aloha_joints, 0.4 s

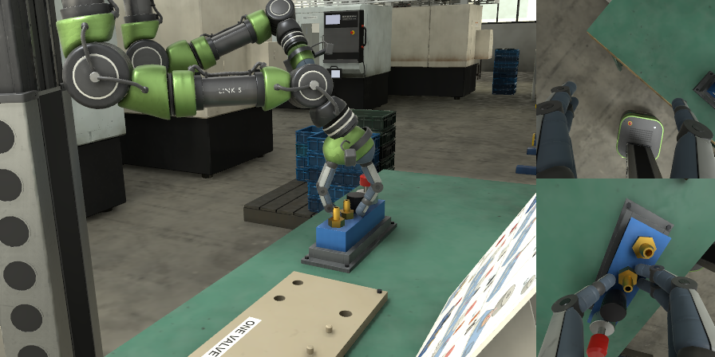R joints -9 -2 92 -8 -51 -167, 519 -163 79, 0 0 -100, -100 2 0, 27, tips 0 -23 144, 12 21 146, -12 23 147. L joints 12 -4 116 40 -94 84, 507 236 219, 37 7 -93, 8 -100 -4, 126, tips 0 75 145, 12 -74 147, -12 -74 147. Torso joints 831. Base. Camera 376 -1107 397, 0 97 -26, 100 -1 -3
[0.205, -0.070, 2.023, 0.700, -1.649, 1.469, 1.00, 0.000, 0.075, 0.145, 0.012, -0.074, 0.147, -0.012, -0.074, 0.147, -0.158, -0.027, 1.607, -0.144, -0.891, -2.912, 0.22, 0.000, -0.023, 0.144, 0.012, 0.021, 0.146, -0.012, 0.023, 0.147, 0.831, 0.000, 0.000, 0.000]

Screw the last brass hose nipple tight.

[0.205, -0.070, 2.024, 0.700, -1.649, 1.469, 1.00, 0.000, 0.075, 0.145, 0.012, -0.074, 0.147, -0.012, -0.074, 0.147, -0.161, -0.028, 1.608, -0.152, -0.894, -2.903, 0.18, 0.000, -0.021, 0.146, 0.012, 0.019, 0.147, -0.012, 0.018, 0.147, 0.831, 0.000, 0.000, 0.000]
